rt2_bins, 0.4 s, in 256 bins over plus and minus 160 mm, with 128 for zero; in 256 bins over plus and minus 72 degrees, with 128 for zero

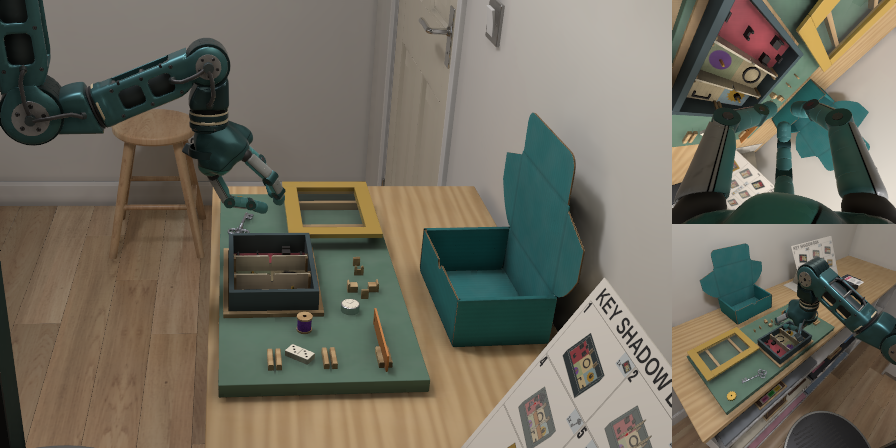R 416 120 169, 61 22 -77, 66 40 64, 20, tips 0 -18 152, 16 9 153, -16 9 153. Base. Camera 717 -1176 803, -13 88 -45, 98 17 5

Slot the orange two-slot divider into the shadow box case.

0 162 106 122 79 142 185 220 128 128 128 128 128 128 128 128 128 128 128 128
